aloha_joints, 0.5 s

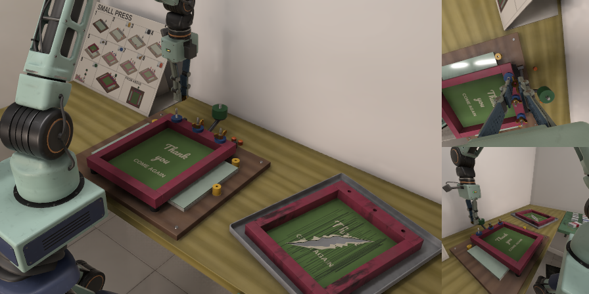R joints -17 30 -11 93 7 57 -86, 549 77 953, 1 0 -100, 100 -2 1, 17. Torso joints 325. Base. Camera -387 -781 1621, 66 49 -56, 62 -79 3
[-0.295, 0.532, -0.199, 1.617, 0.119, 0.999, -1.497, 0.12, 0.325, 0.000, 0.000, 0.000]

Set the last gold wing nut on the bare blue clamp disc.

[-0.304, 0.509, -0.191, 1.725, 0.115, 0.915, -1.489, 0.06, 0.325, 0.000, 0.000, 0.000]
